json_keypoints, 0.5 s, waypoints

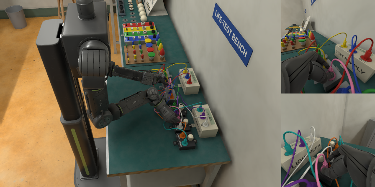R 448 -126 52, 65 12 -75, 18 -98 0, 8, tips 13 25 104, 13 54 105, 5 37 59, -8 34 54, -18 33 47. L 448 151 50, 65 -11 -75, -17 -98 0, 1, tips 14 -30 104, 14 -50 106, 6 -38 53, -9 -36 47, -18 -35 43. Base. Camera 157 -894 1050, 8 70 -71, 99 -12 0
{"right": {"points": [370.2, -139.7, 142.7, 445.2, -111.9, 52.2, 450.3, -139.4, 52.2], "thumb": [13.1, 24.8, 104.2], "index": [12.7, 53.9, 105.2], "middle": [5.0, 36.8, 59.3], "ring": [-8.0, 34.0, 53.6], "little": [-18.1, 33.5, 47.4]}, "left": {"points": [370.3, 164.6, 140.6, 446.5, 141.1, 50.3, 450.0, 161.6, 50.4], "thumb": [14.2, -30.2, 103.8], "index": [13.7, -49.6, 105.7], "middle": [5.7, -37.6, 52.9], "ring": [-8.9, -35.9, 46.6], "little": [-18.4, -35.0, 42.7]}, "base": [0.0, 0.0, 0.000]}

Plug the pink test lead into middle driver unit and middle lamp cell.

{"right": {"points": [348.5, -150.5, 189.9, 419.7, -116.5, 98.1, 427.2, -146.5, 98.0], "thumb": [12.5, 22.5, 104.2], "index": [12.7, 55.9, 105.6], "middle": [5.1, 36.9, 61.1], "ring": [-8.1, 33.4, 55.1], "little": [-17.9, 33.2, 49.4]}, "left": {"points": [366.3, 165.1, 148.5, 441.1, 135.3, 58.0, 446.8, 168.0, 58.1], "thumb": [12.7, -21.3, 104.7], "index": [12.5, -56.8, 105.6], "middle": [5.2, -36.0, 60.9], "ring": [-8.4, -34.2, 53.3], "little": [-17.3, -32.5, 50.0]}}
